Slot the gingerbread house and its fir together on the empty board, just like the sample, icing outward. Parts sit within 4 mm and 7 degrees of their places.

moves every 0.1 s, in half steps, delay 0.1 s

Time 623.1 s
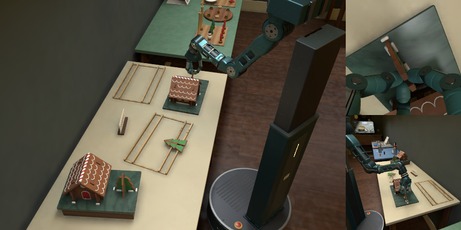C542 R528794670501600494527493404006t500491649i512507651m492505649e580746610

R490500503499500488500
R490502503499500488500
R490502503498500491500
R490502503498500494500
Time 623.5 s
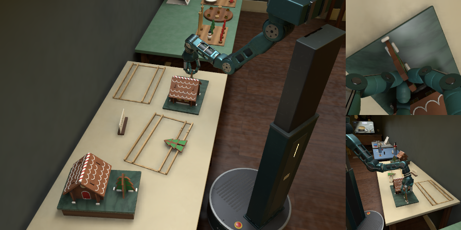C542 R526794670510599492526490404005t500491649i512507651m492505649e574742613

R493502501499500496500
R496502501
R500502500
hold
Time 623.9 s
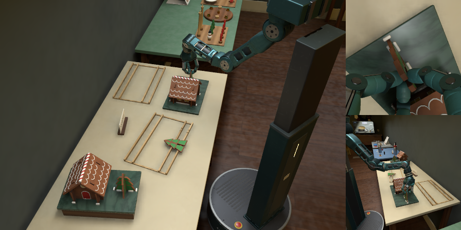C542 R525794670513599491526488404005t500491649i512507650m492505649e571739615

hold
Rt500501500i492496496m504498498
Rt500496502i498499499m499501501
R498502501t500491503i504502501m493504503
Rt500489503i506503502m491505504
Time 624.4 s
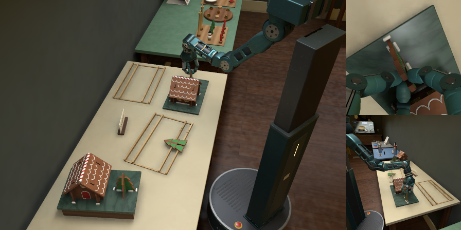C542 R525794670513599492526488404006t500490649i512507651m492505649e571739615

Rt500491502i506503502m490506503
Rt500496501m495503501
Ri501501500
hold
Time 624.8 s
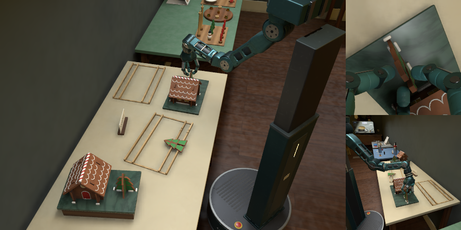C542 R525795671513599491526488404026t500478652i518510652m482511652e571739615

Rt500501500
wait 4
R500496500
R498490501
R497478502
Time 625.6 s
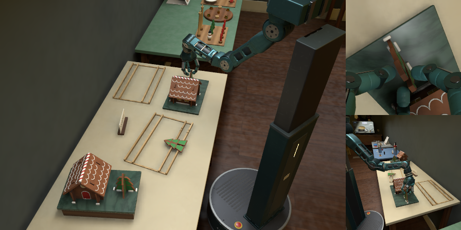C542 R525795671513599491526488404025t500479652i518510652m482511652e571739615

R491466502498504501500t500497500i503502500m498501500
R479456496495512507500t500492500i507504500m494504500
R465448492490522510500
R448446482487534516500
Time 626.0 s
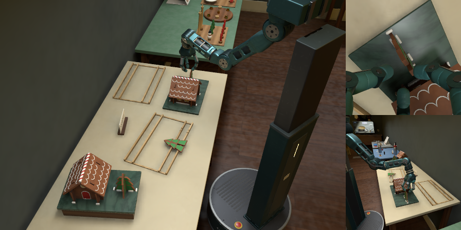C542 R521787670509599488520487403034t500474652i522513652m478513652e569737616

R431448473482546519500
R418456460477556523500
R408464451475564527500
R406474442473568527500
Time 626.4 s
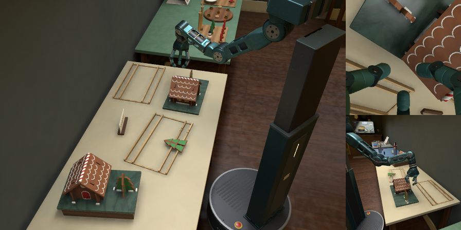C542 R508777664491597477493476403040t500472652i525514652m475514652e562730620

R408480435470570526500
R413488428469570522500
R418498425468572520500
R426508419465572517500
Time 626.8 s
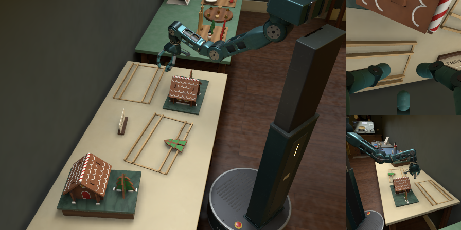C542 R487772650460586470454452425040t500472652i525514652m475514652e556726617

R435516414463572511500
R446522412462572507500
R457528414461572503500
R471534411460572498500
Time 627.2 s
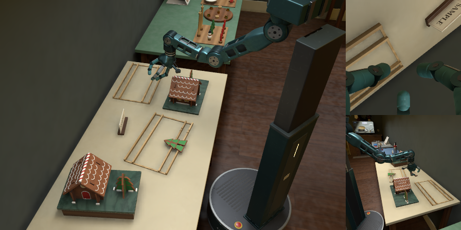C542 R471776630436574479429433479040t500472652i525514652m475514652e554728610

R482536412458572492500
R494538415459570487500
R503540416458570482500
R514538418458568479500
